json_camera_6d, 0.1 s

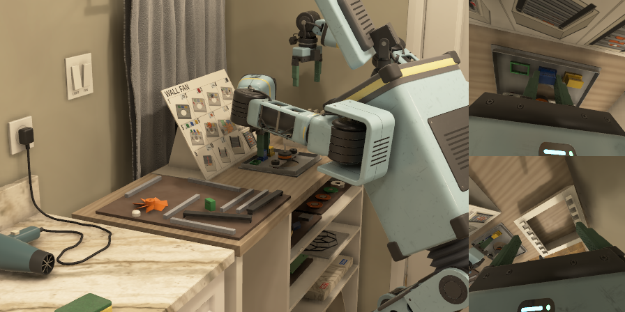R 255 -266 2637, 0 96 28, 69 -20 69, 110. L 93 -16 2425, 0 96 29, 47 -25 85, 29. Base. Camera 706, 0 -96 -28
{"right": {"position": [0.255, -0.266, 2.637], "rotation": [-0.722, -0.199, 0.663, 0.692, -0.203, 0.693], "gripper": 0.110}, "left": {"position": [0.093, -0.016, 2.425], "rotation": [-0.884, -0.138, 0.447, 0.467, -0.253, 0.847], "gripper": 0.029}, "base": [0.000, 0.000, 0.000]}

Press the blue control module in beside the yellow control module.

{"right": {"position": [0.255, -0.266, 2.638], "rotation": [-0.722, -0.198, 0.663, 0.692, -0.203, 0.693], "gripper": 0.110}, "left": {"position": [0.094, -0.007, 2.428], "rotation": [-0.884, -0.132, 0.449, 0.468, -0.252, 0.847], "gripper": 0.001}, "base": [0.000, 0.000, 0.000]}
